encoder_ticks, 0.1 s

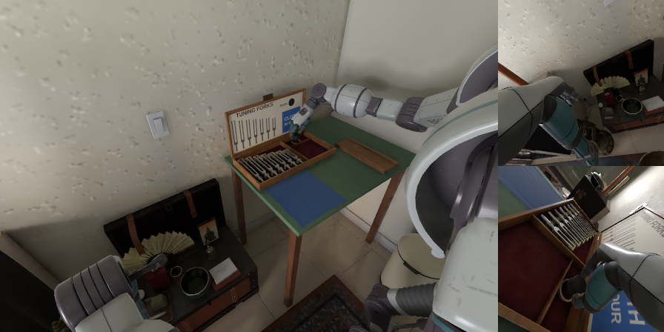R joints 53 47 -26 66 88 -70 -90, 769 -493 59, 26 -6 -96, 24 97 1, 20, tips 21 30 153, 23 85 154, 9 56 79. L joints 9 48 21 114 50 -74 5, 562 543 161, 0 0 -100, -100 0 0, 119, tips 21 13 152, 30 -130 154, 6 -130 154. Torso joints 509. Base. Camera 146 517 748, 56 -56 -61, -73 -68 -5
2654,2588,1758,2799,3050,1246,1027,20,21,30,153,23,85,154,9,56,79,2146,2596,2283,3347,2613,1209,2109,119,21,13,152,30,-130,154,6,-130,154,509,0,0,2048

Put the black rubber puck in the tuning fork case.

2655,2583,1757,2786,3049,1249,1018,5,22,45,150,24,70,151,9,56,79,2146,2596,2283,3347,2613,1209,2110,119,21,13,152,30,-130,154,6,-130,154,509,0,0,2048
